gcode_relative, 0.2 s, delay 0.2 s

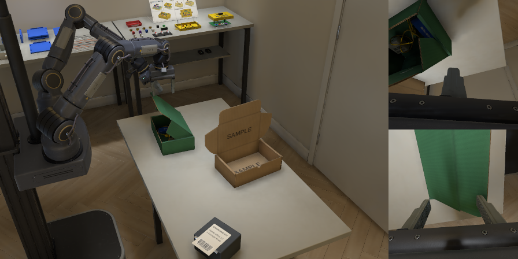R 556 40 233, 0 0 -100, -100 9 0, 82. L 570 142 194, 50 -26 -83, 55 83 7, 0. Base. Camera 100 -1532 1085, 30 78 -55, 93 -37 -2

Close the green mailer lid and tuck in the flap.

T1 G91 G1 X0.0 Y0.0 Z0.0 A0.0 B0.0 C0.0 S82.2
T2 G91 G1 X27.8 Y-2.0 Z-13.9 A-1.2 B1.0 C-12.8 S0.1
